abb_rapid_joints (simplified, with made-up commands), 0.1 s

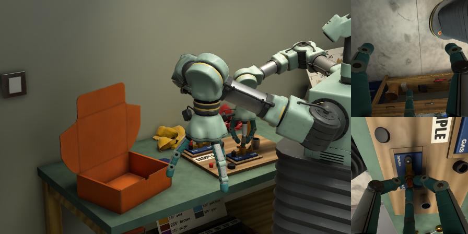R joints 99 43 -109 111 -116 91 -82, 463 -211 85, 0 0 -100, 52 -85 0, 19, tips 0 -18 146, 15 8 146, -16 9 146. L joints 113 20 62 105 18 128 91, 183 581 334, 0 0 -100, 0 -100 0, 142, tips 0 82 147, 71 -41 147, -71 -41 147. Torso joints 393. Base. Camera -419 1669 913, 50 -80 -33, -85 -53 0
T_ROB_R: MoveAbsJ [98.6,43.3,-108.7,110.9,-115.6,90.7,-81.8], v10, fine, tool0;
T_ROB_R: g_MoveTo 19.4;
T_ROB_R: Set_thumb [0.0,-17.7,146.4];
T_ROB_R: Set_index [15.2,8.4,146.4];
T_ROB_R: Set_middle [-15.8,8.6,146.3];
T_ROB_L: MoveAbsJ [112.9,20.0,62.0,105.1,18.0,128.0,91.0], v10, fine, tool0;
T_ROB_L: g_MoveTo 142.1;
T_ROB_L: Set_thumb [0.0,82.0,146.6];
T_ROB_L: Set_index [71.1,-41.1,146.5];
T_ROB_L: Set_middle [-71.1,-41.0,146.5];
Set_torso [393.4];
Set_base [0.0,0.0,0.0];

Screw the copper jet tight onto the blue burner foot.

T_ROB_R: MoveAbsJ [101.5,42.5,-112.9,111.0,-113.0,87.0,-116.2], v200, fine, tool0;
T_ROB_R: Set_thumb [0.0,-17.4,146.4];
T_ROB_R: Set_index [15.3,8.1,146.3];
T_ROB_R: Set_middle [-15.9,8.6,146.3];
